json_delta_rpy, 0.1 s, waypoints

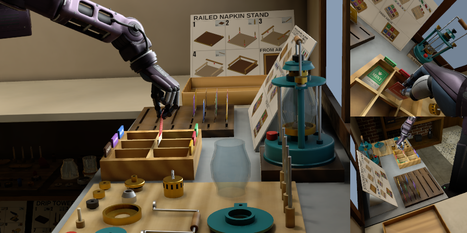R 259 -532 943, -12 8 -99, 74 -66 -14, 0, tips 12 31 105, 20 42 105, 5 43 105, -8 36 48, -18 35 44. Base. Camera -390 -1686 1263, 49 84 -24, 85 -52 -6

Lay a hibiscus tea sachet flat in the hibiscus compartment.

{"arm": {"position": {"x": -0.3, "y": 0.4, "z": -28.6}, "rotation": {"roll": -0.1, "pitch": -0.1, "yaw": 0.2}, "thumb": {"thumb_x": 1.0, "thumb_y": 10.2, "thumb_z": -3.4}, "index": {"index_x": -0.5, "index_y": -1.2, "index_z": -1.2}, "middle": {"middle_x": -0.3, "middle_y": -4.5, "middle_z": -2.4}, "ring": {"ring_x": -0.1, "ring_y": -0.8, "ring_z": 0.6}, "little": {"little_x": 0.6, "little_y": -0.9, "little_z": 0.0}}, "base": {"forward": 0.1, "left": 0.0, "turn_left": 0.0}}
